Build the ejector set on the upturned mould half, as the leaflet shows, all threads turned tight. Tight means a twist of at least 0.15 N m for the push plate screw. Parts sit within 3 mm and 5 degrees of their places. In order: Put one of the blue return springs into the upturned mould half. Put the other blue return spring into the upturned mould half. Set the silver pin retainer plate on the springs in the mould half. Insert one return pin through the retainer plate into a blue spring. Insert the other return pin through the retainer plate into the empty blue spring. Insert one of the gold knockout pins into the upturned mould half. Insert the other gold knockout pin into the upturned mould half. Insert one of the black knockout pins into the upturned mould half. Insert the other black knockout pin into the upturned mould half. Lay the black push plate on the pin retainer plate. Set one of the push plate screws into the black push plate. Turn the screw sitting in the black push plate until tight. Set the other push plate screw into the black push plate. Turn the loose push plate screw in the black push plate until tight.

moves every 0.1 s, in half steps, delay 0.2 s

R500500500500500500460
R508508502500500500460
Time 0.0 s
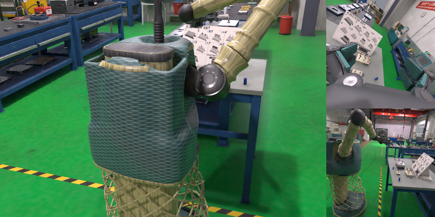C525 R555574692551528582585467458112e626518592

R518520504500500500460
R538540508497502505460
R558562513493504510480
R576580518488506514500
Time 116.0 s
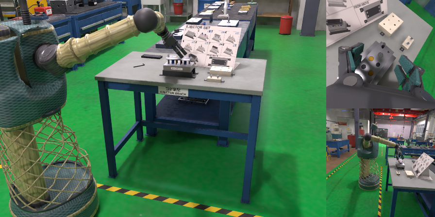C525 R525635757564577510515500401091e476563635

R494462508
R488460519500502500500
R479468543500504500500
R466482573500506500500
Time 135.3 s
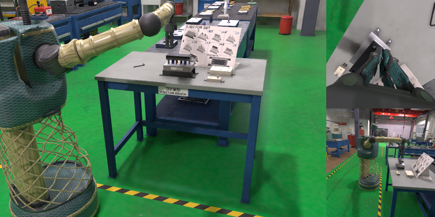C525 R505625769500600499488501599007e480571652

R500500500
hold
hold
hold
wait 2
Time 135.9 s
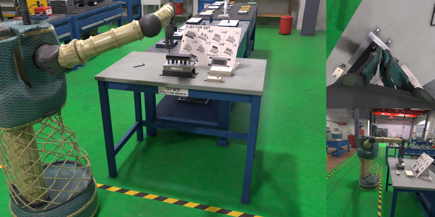C525 R505627769500600500488500599007e481572651

hold
R500500500
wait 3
R500502500
R500506500
R502510501
R502510501
R499510502
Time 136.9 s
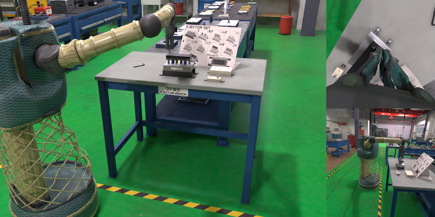C525 R506628769500600500488500599007e481572651

R497510501
R498510499
R500510500
R499510502
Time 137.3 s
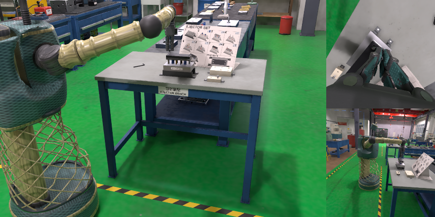C525 R506630769500600500488500599007e481573651

R499508502
R497508501
R498510499
R500510500
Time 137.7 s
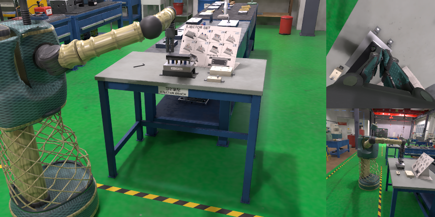C525 R506633769500600500488500599007e481574651

R500510500
R502508501
R500500500
R502500501
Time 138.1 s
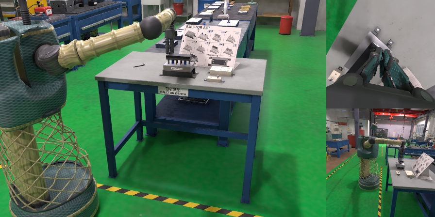C525 R505634769499600500488500599007e482575651

hold
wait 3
R502500501499544497500
R502500501499588497500
R502500501498604499500
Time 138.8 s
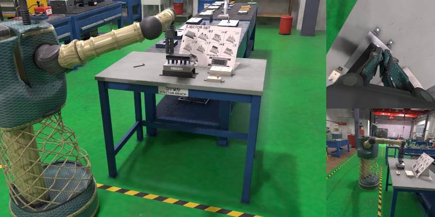C525 R505634769499600500492500600007e482575651

R502500501500600500500
R502500501500564500500
hold
hold
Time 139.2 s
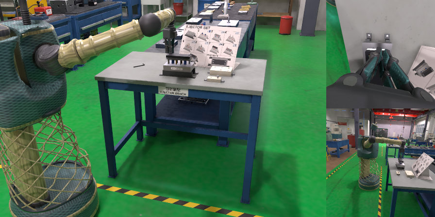C525 R505634769500600500559500581007e480571652

hold
R500500500
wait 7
R500500500500500500511
hold
hold
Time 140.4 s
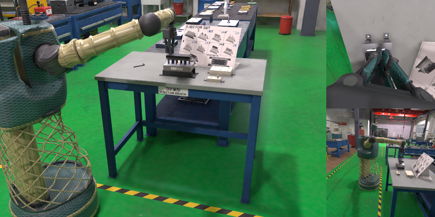C525 R505634769499600500562500578007e480571652

hold
R497496501
R497490501
R496488503
